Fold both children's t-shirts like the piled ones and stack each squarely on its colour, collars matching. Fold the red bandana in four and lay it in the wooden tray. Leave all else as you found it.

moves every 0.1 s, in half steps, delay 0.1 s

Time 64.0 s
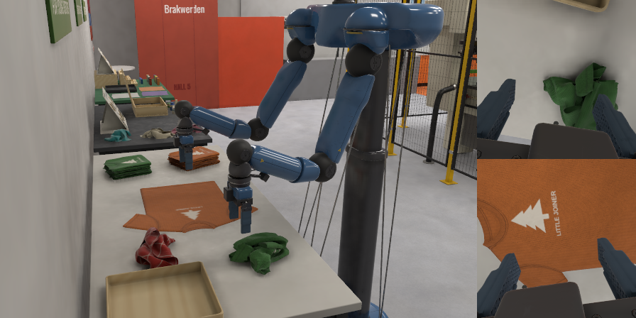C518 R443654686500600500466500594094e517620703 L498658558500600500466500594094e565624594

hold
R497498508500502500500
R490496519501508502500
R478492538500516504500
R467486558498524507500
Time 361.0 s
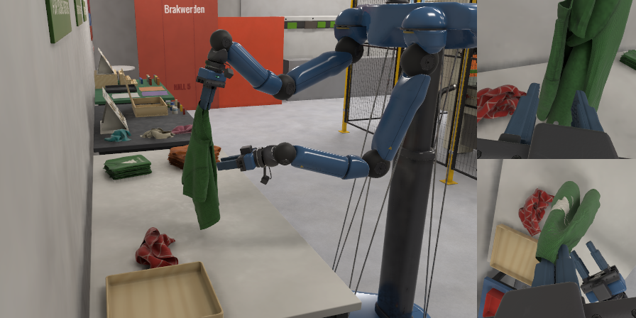C518 R468582629474596493565523572006e539570670 L481629618406524525526500597040e615627611

L472504504500492500500
L464506506500488500497
L461506504500488500500
L463506504499488498500
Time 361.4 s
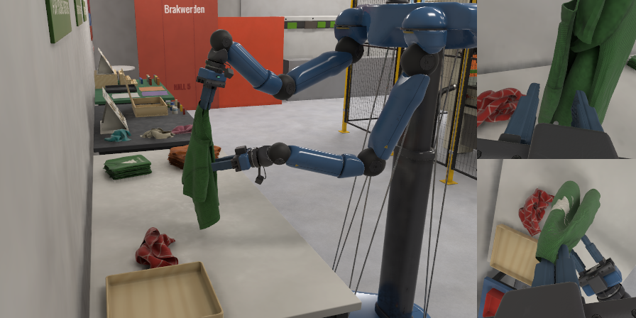C518 R468582629474596493565523572006e539570670 L475630619405524520520500598040e610625612

L469504503499490498500
L479502502500492500500
L492502501
hold
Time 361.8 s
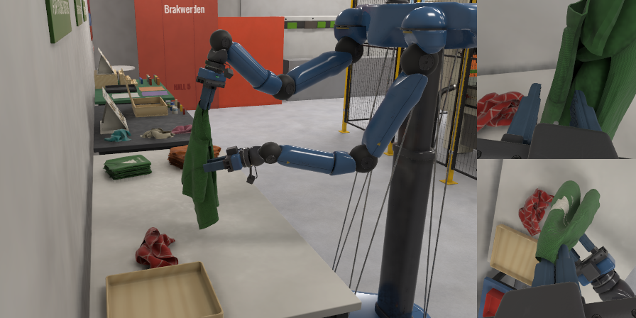C518 R468582629474596493565523572006e539570670 L468631619404525512513500599037e604622614

hold
L500500500500500500489
L500500500
hold
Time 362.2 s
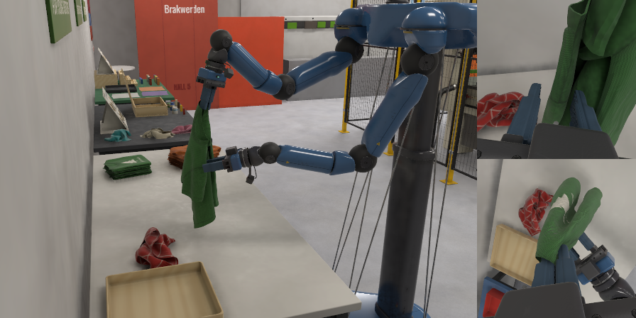C518 R468582629474596493565523572006e539570670 L467631619404524512512500599037e604622614

hold
hold
hold
hold
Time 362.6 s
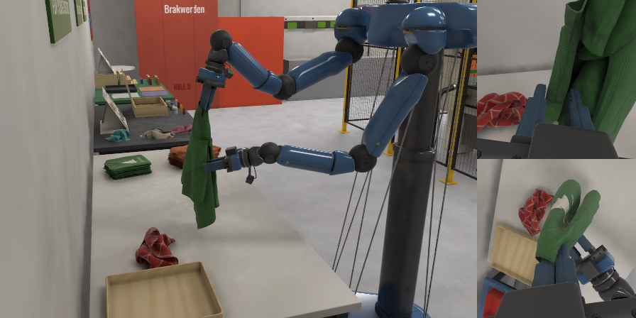C518 R468582629474596493565523572006e539570670 L467631619404524512512500599026e604622614

hold
L500498500500500500489
hold
hold
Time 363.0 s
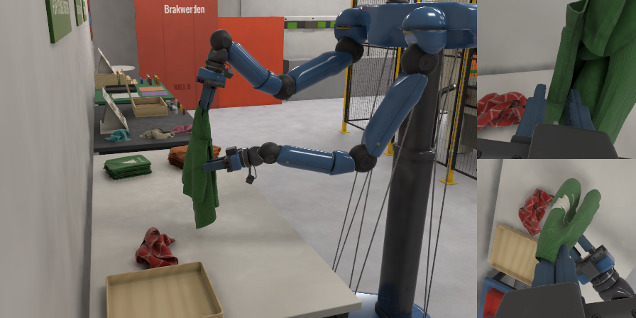C518 R468582629474596493565523572006e539570670 L467631619404525512512500599026e604622614

hold
hold
hold
hold
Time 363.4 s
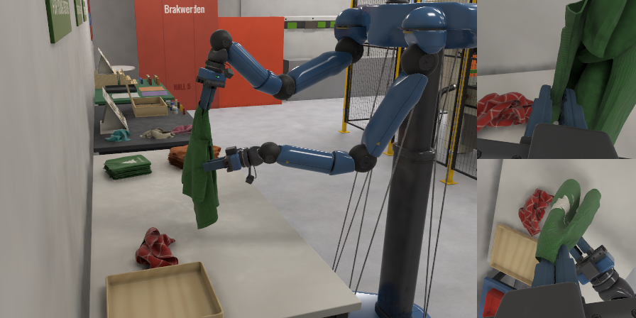C518 R468582629474596493565523572006e539570670 L467631619404524512512500599015e604622614

hold
hold
hold
hold
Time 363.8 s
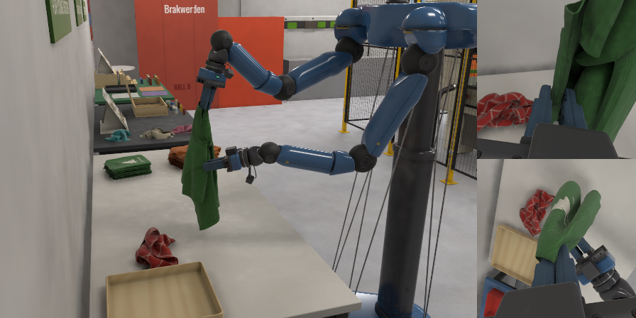C518 R468582629474596492565523572006e539570670 L467631619404524512512500599015e604622614

hold
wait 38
L502500499500500500492
L502500499500500500492
L501498502500500500492
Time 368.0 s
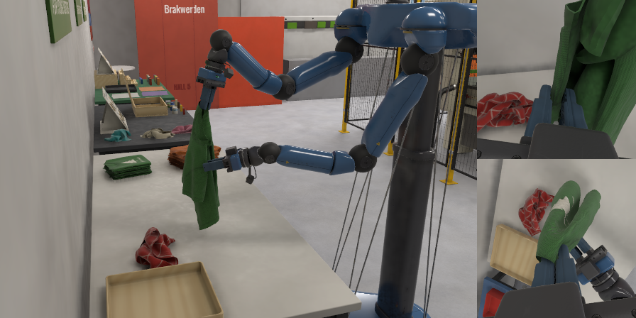C518 R468582629474596493565523572006e539570670 L467631619404525512512500599015e604622614

L501498502500500500495
hold
hold
hold
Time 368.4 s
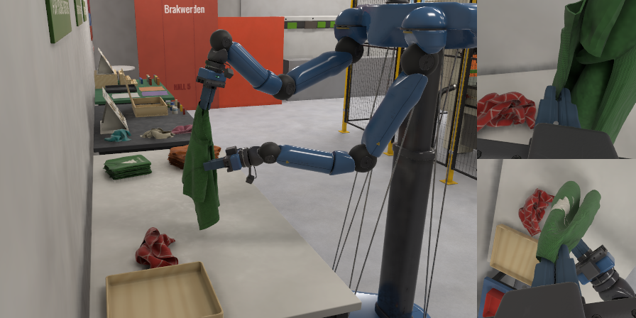C518 R468582629474596493565523572006e539570670 L467631619404525512512500599005e604622614

hold
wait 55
R501500502500496506500 L506498498498502501500
R501500502502494512500 L510496498496504500500
R503500501503492514500 L516492496492506501500
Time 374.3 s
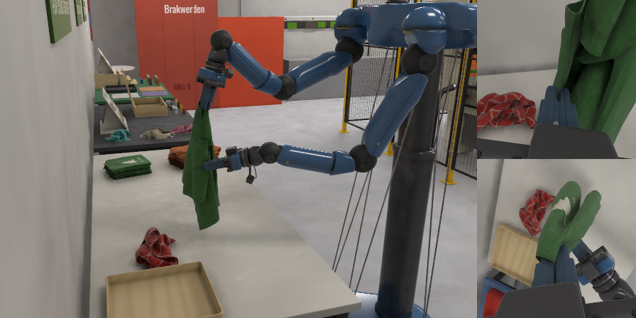C518 R468582629472596492564524573006e539571670 L468631619404525512513501599003e604622614

R503498503506490515500 L518490495492506501500
R504502505508488514500 L519490495491506499500
R503502503507488512500 L517490494491508499500
R503502503506490510500 L512490491491508499500
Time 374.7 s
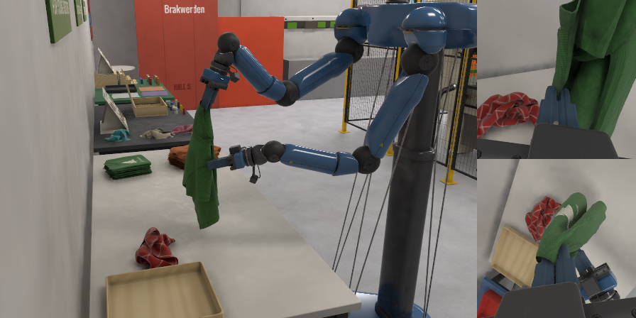C518 R468583630463593494555528578006e542577670 L471629618404526515517507598003e607624613

R503502503505492509500 L508492493491506499500
hold
L502498499
hold
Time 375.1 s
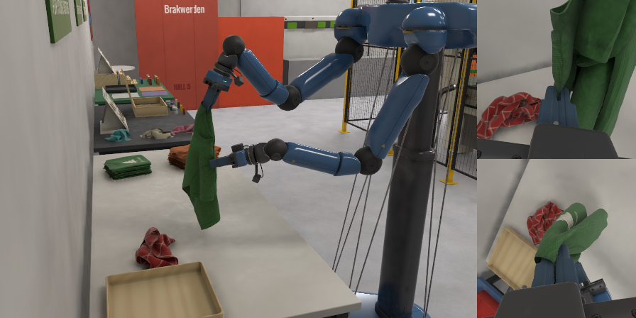C518 R469583630458590494549528583006e544580670 L473628617405527518522512597003e608624612

hold
hold
hold
hold
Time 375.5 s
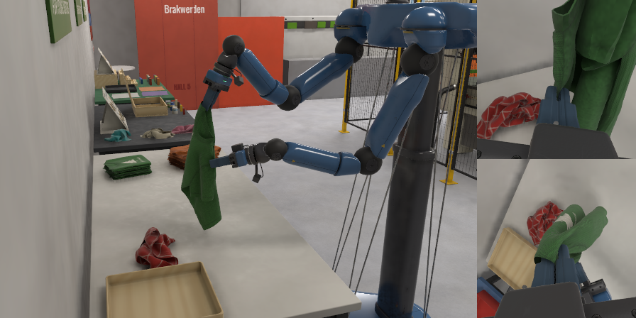C518 R469583630458590494549528582006e544580670 L473628617405527518522512597003e608624612

hold
hold
hold
hold
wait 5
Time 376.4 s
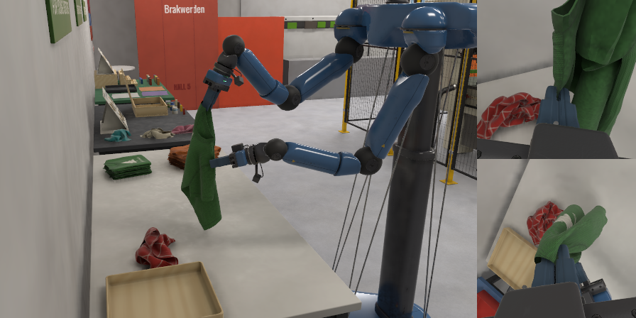C518 R469583630458590494549528582006e544580670 L473628617405527518522512597003e608624612

hold
hold
hold
hold
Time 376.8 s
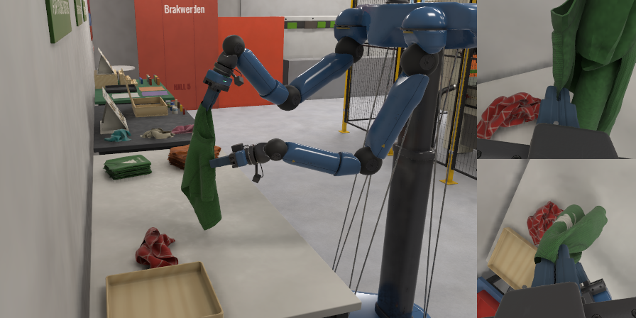C518 R469583630458590494549528582006e544580670 L473628617405527518522512597003e608624612

hold
hold
R502498499501498502500 L502498499498502501500
L502498499496502500500
R503500501503496503500 L504496499496504500500
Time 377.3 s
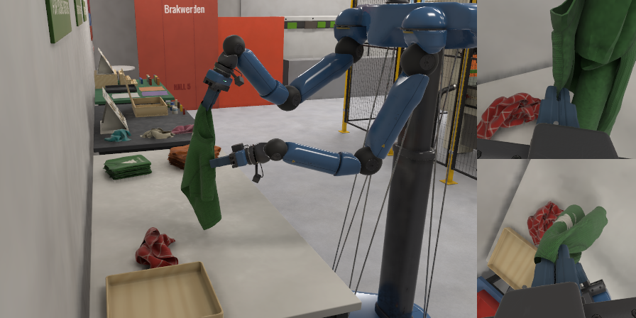C518 R469583630457590494548528583006e544580670 L473628616405527518522513597003e608624612

R503500503504494505500 L505494496494506500500
R505502502505494507500 L508492493489508500500
R506502504507492506500 L510490492487510499500
R508500505507490508500 L511490489484512498500
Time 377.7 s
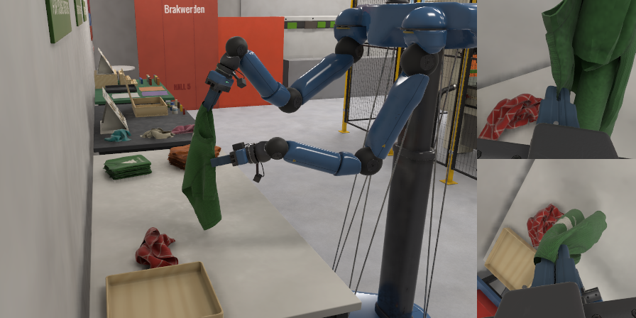C518 R469584631454589495544527586006e546582670 L475626615407529521527519594003e608624611

R513502506510488509500 L509486486482514498500
R516504507513486510500 L513482484480516499500
R517504506513484510500 L514480482478518498500
R521504509513484510500 L515478479476518499500
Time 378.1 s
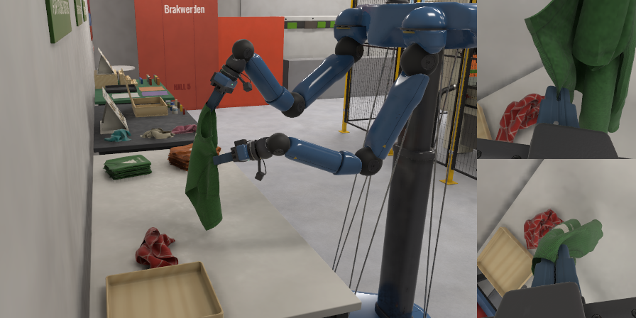C518 R472584632448586497533523592006e549587670 L477623612410533527537532587003e607624609

R521504511513484510500 L514478480476518499500
R523504510513484510500 L514478480476518499500
R525506510514484508500 L512478480476518499500
R525506510514484508500 L511478483478518498500
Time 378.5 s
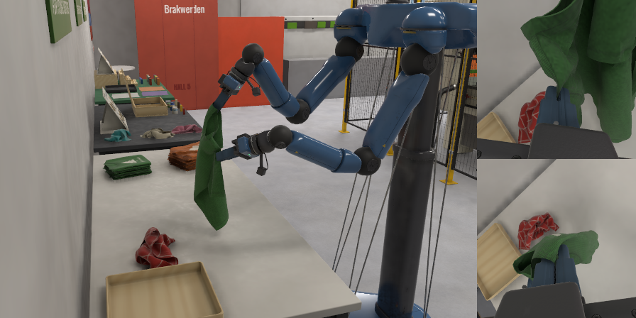C518 R477585634442582498519516597006e554594671 L480619607414540532549546574003e605622606

R524506512514484508500 L511480483477518496500
R525508510516484507500 L509480486475518497500
R525508510516486507500 L506482489476518499500
R525506510513486506500 L503482490476518499500
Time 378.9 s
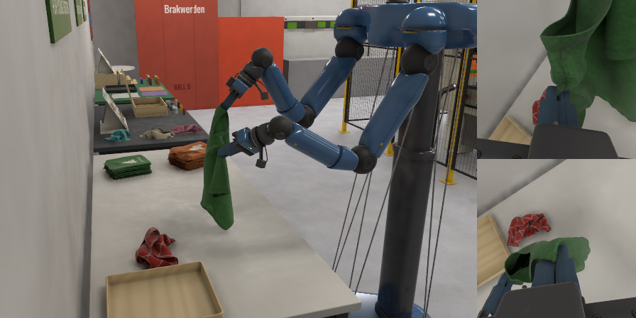C518 R482587636438578499507506600006e559599672 L482614604420548535559557557003e600620603

R523506508513484506500 L503484492476520499500
R524506508515484505500 L502484495478518498500
R524508508515484505500 L503486497478518498500
R524508506512484504500 L503486497476518499500
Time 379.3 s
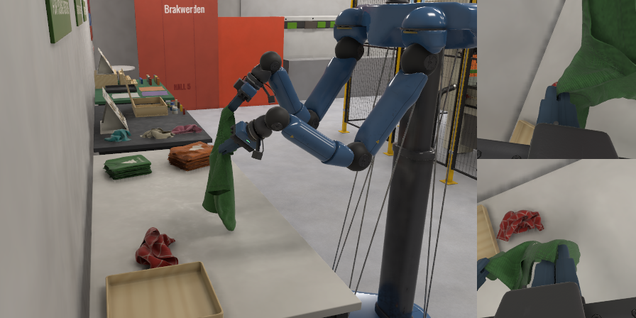C518 R488589638435576500495495600006e563604673 L483611602425555537566565537003e595616601

R526508505512484504500 L502486495475518497500
R527508504514484503500 L501486497475518497500
R527508504514484503500 L501486497476518499500
R527510504514484503500 L503486497476518499500
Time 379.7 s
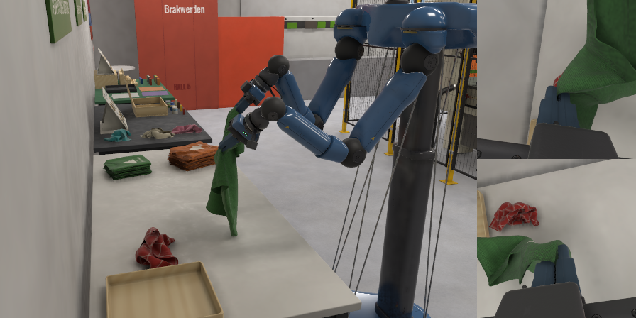C518 R493591639433574499482485597006e568609675 L483608602432563536571569515003e590613599

R529510504514484503500 L502486495476518499500
R531510503514484503500 L500488496478518498500
R531510503513484501500 L501488497478518498500
R529510502513484501500 L501488497476518499500
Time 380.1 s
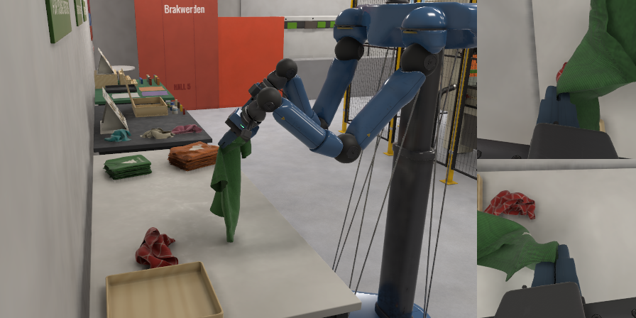C518 R499593640431572498471475592006e573613677 L483606601437570533573568493003e585609599

R530512501513482501500 L499486498476518499500
R532512500511482502500 L499488498475518497500
R532512500511482502500 L501488497475518497500
R532510500513482501500 L501490497476518499500
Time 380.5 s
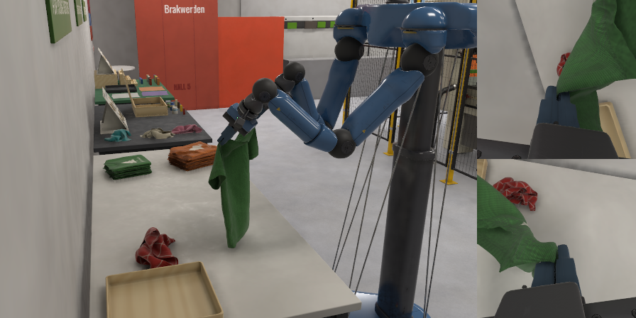C518 R506596640430572496460466585006e578616680 L483603600443577528571564470003e581605599

R532512500513484501500 L499490498478518498500
R530512499511484500500 L499492498480516497500
R528510500509486501500 L499492498480514499500
R524508501509488501500 L497494499483512500500
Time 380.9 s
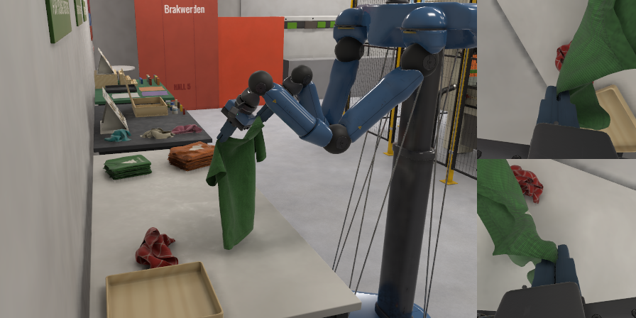C518 R513598640431572493449458576006e583619682 L483601599447582522567556451003e577601600

R520506501507490502500 L498494501485510499500
R517506500506492500500 L500494500489510498500
R513506499504494500500 L500496500491508499500
R508502499502496499500
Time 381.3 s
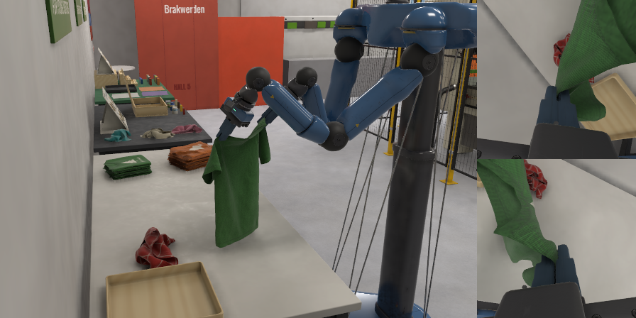C518 R517600640431572492445454569006e586621684 L483600599449584517563550440003e575599601

R506500500502496499500 L500498500496502501500
hold
hold
hold
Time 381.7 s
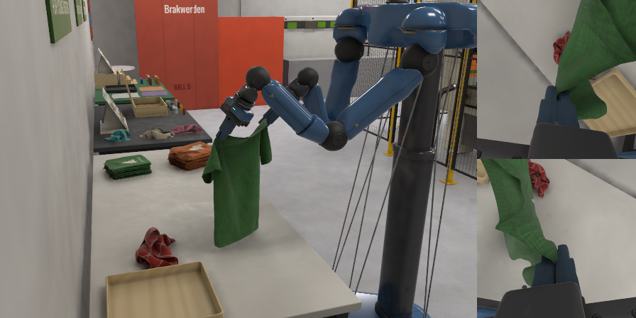C518 R518600640431572491443453568006e587622685 L483600599449585516562549438003e575599602

hold
hold
hold
hold
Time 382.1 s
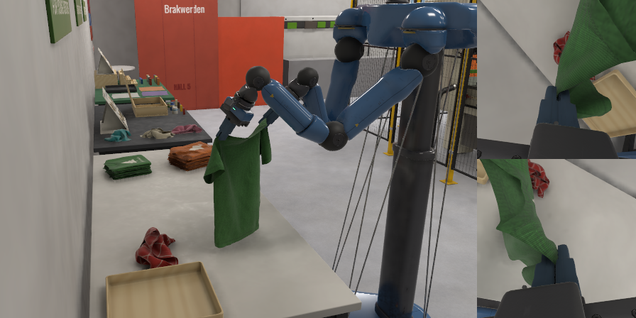C518 R518600640431572491443453568006e587622684 L482600599449585516562549438003e575599602

hold
hold
hold
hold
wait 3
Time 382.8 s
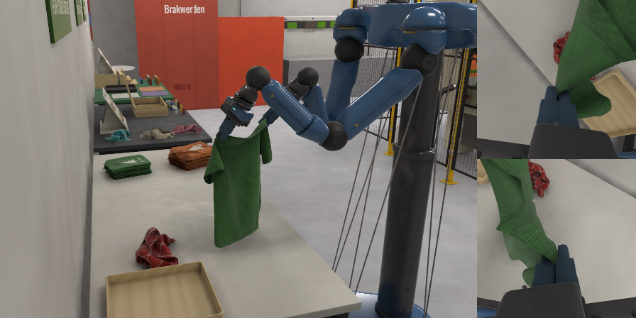C518 R518600640431572491443453568006e587622684 L483600599449585516562549438003e575599602

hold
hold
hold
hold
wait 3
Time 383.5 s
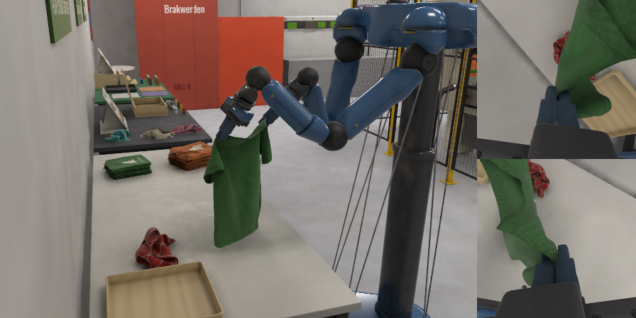C518 R518600640431572491443453568006e587622684 L483600599449585516562549438003e575599602

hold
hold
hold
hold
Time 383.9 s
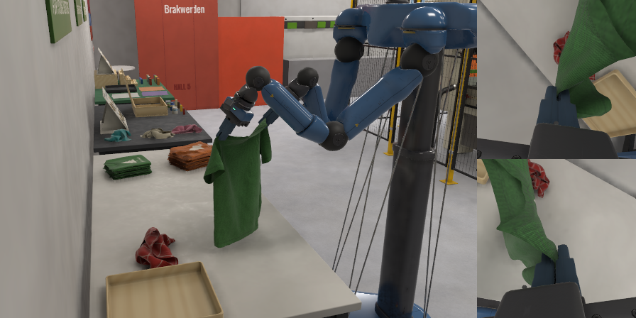C518 R518600640431572491443453568006e587622684 L483600599449585516562549438003e575599602

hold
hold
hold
R500500500497500499500
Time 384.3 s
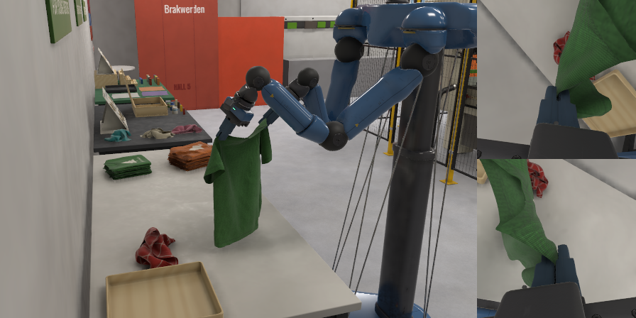C518 R518600640431572492443453567006e587622684 L482600599449585516562549438003e575599602

hold
hold
hold
hold
hold
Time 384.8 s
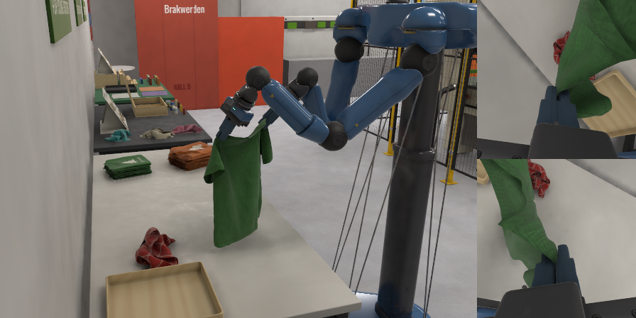C518 R518600640431572491443454568006e587622685 L483600599449585516562549438003e575599602

hold
hold
hold
R500498500501500502500
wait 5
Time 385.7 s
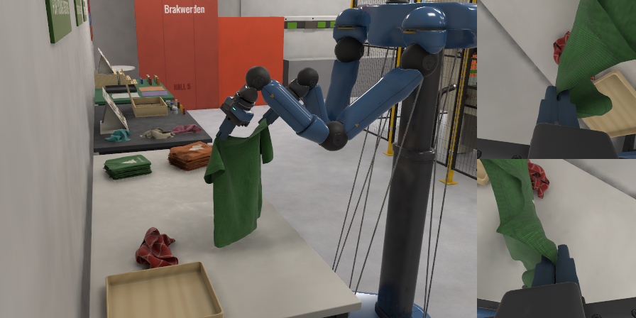C518 R518600640431571491443453568006e587622685 L483600599449585516562549438003e575599602

hold
hold
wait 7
R501498502 B499504497
B498512492
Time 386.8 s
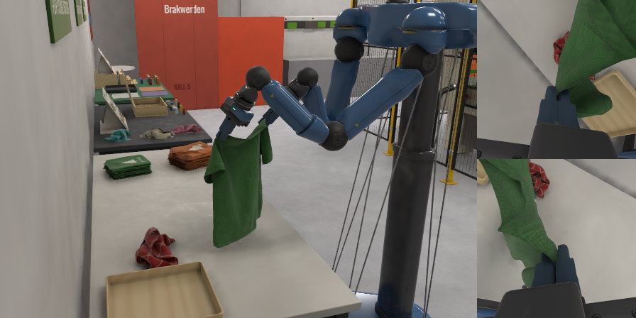C518 R518600640431572491443454568006e587622685 L483600599449585516562549438003e575599602

B497521486
B496529481
B495536477
B494542473
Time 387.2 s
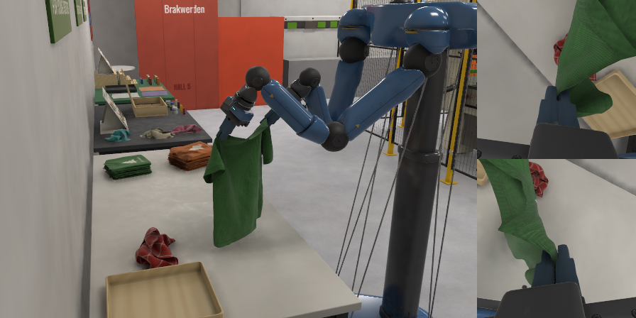C518 R520600639431572493446454570006e591622680 L483600599450585518559549436003e576599597

B494546469
B494550466
B493552465
B493553464
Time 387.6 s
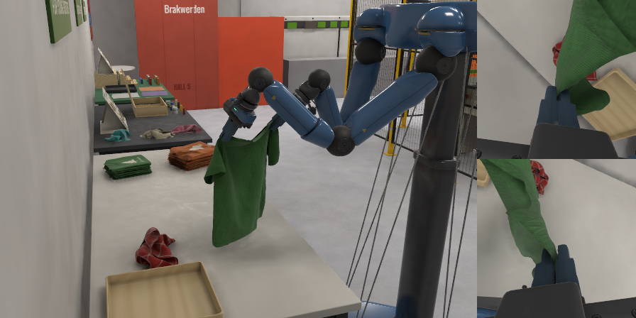C518 R526600631430572500452453575006e600622666 L486600595452585523553549431003e577599585

B494552465
B494551466
B493547469
B494542472
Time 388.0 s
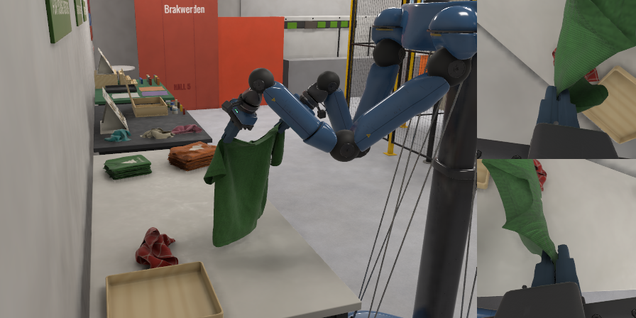C518 R532600623431572508461453579006e609622650 L487600591454585528545549426003e577599572

B495536476
B496529480
B497521485
B498513491
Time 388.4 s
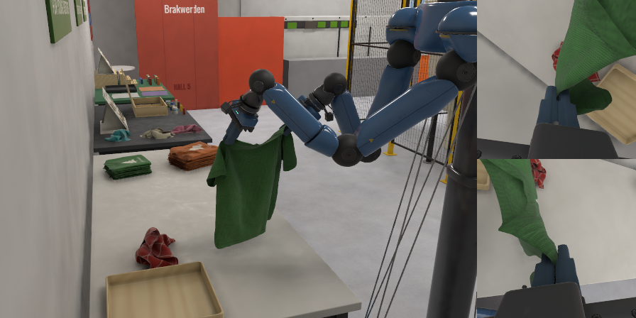C518 R535600616431571513467453582006e614622638 L489600588457584531540549422003e577599562

hold
hold
hold
hold
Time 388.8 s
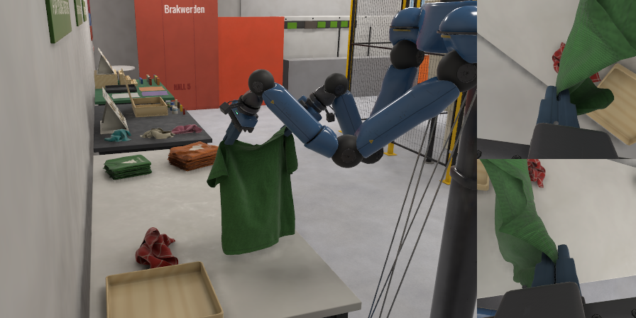C518 R535600615432571514468453582006e615622635 L489600588457585532538549422003e577599560

hold
hold
hold
hold
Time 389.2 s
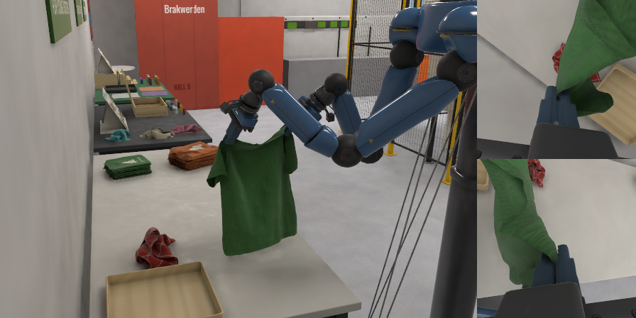C518 R535600615432572514468453583006e615622635 L489600588457585532538549422003e577599561

hold
hold
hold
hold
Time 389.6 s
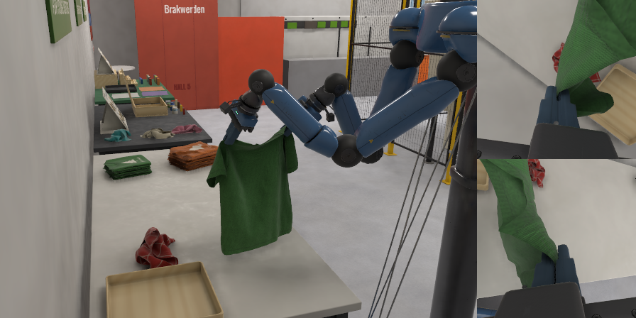C518 R535600615432572514468453583006e615622635 L489600588457585532538549422003e577599560

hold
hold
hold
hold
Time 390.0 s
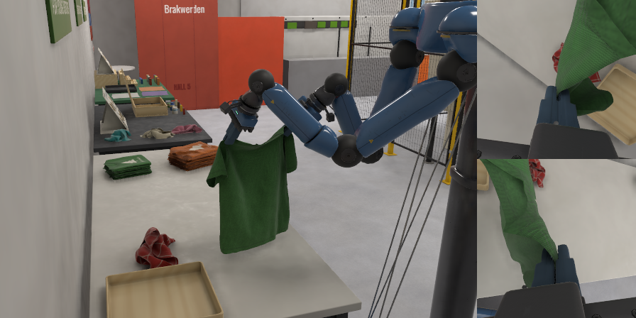C518 R535600615431571514468453583006e615622635 L489600588457585532538549422003e577599560

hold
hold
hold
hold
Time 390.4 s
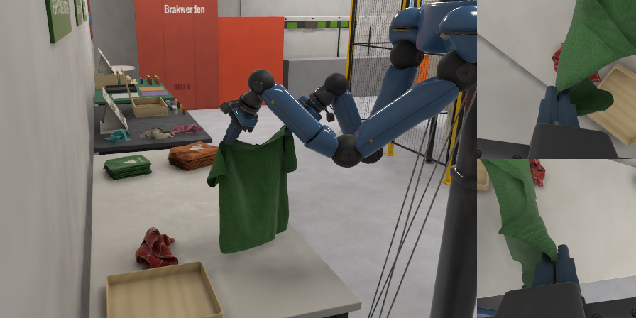C518 R535600615432572514468453583006e615622635 L489600588457585532538549422003e577599561

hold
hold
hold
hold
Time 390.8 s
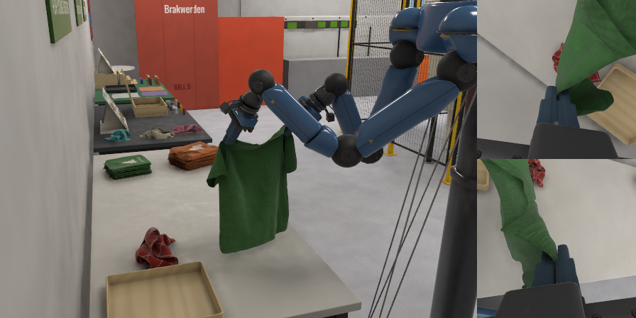C518 R535600615432571514468453583006e615622635 L489600588457585532538549422003e577599560

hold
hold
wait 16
R503500503 L497500499
R504500505499500498500 L494500500
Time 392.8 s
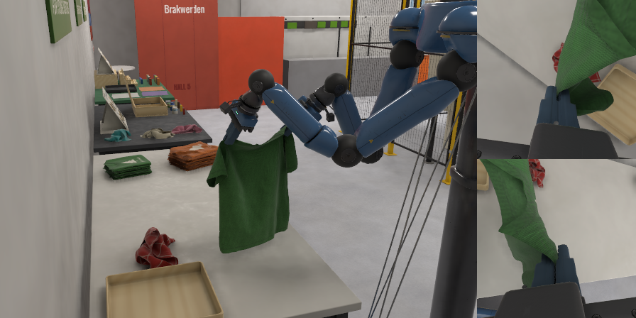C518 R535600615432572514468453583006e615622635 L489600588457585532538549422003e577599560

R503500507501502497500 L491500504
R500500511501502497500 L490500506
R499502515 L490500508
R498502516501500497500 L489502511501500502500
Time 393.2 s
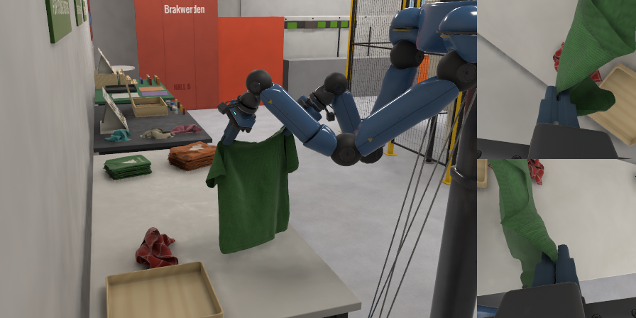C518 R536601617433572515468454583006e615622636 L487600589457585532539549422003e576598561

R498502516500500496500 L488504513
R495508519500502496500 L487508516
R492516523500502496500 L488516518
R487526527500500496500 L485526523499498503500
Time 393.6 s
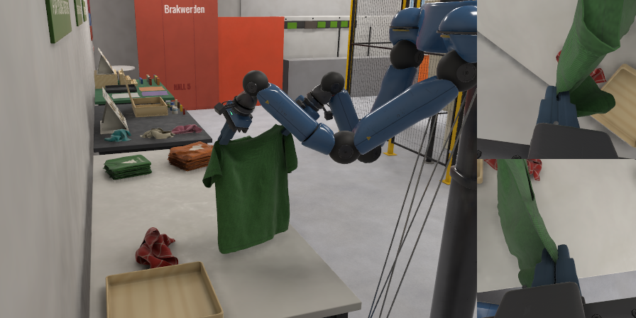C518 R535602621435574515467454583006e614622637 L484602592457584532538549422003e575597562

R484532530502500493500 L484532530
R484536532502502493500 L484534532499500503500
R486534529500502494500 L484534530500500504500
R486534529500500494500 L483536528500500504500
